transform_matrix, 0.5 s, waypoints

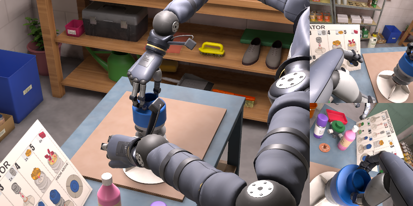R 494 11 248, 0 1 -100, 33 94 1, 46, tips 14 14 124, 24 75 125, 6 75 125, -10 43 55, -22 42 50. L 443 245 261, 4 -71 -70, -100 -6 0, 82, tips 15 2 124, 24 -95 125, 6 -96 125, -10 -40 66, -21 -39 59. Base. Camera 17 1151 1040, 31 -78 -54, -94 -35 -4
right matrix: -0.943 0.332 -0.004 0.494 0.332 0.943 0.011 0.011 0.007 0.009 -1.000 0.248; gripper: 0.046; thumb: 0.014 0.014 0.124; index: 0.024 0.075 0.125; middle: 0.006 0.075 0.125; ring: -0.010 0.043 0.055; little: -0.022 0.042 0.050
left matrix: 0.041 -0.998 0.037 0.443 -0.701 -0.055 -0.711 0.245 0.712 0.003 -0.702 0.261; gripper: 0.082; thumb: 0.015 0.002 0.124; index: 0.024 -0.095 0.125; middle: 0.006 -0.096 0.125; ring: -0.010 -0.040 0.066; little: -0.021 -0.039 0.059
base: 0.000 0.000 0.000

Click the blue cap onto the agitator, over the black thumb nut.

right matrix: -0.943 0.332 -0.004 0.494 0.332 0.943 0.009 0.009 0.007 0.007 -1.000 0.247; gripper: 0.057; thumb: 0.014 0.007 0.124; index: 0.024 0.083 0.125; middle: 0.006 0.083 0.125; ring: -0.010 0.042 0.056
left matrix: 0.041 -0.998 0.037 0.442 -0.701 -0.055 -0.711 0.245 0.712 0.003 -0.702 0.261; middle: 0.006 -0.095 0.125; little: -0.022 -0.039 0.059
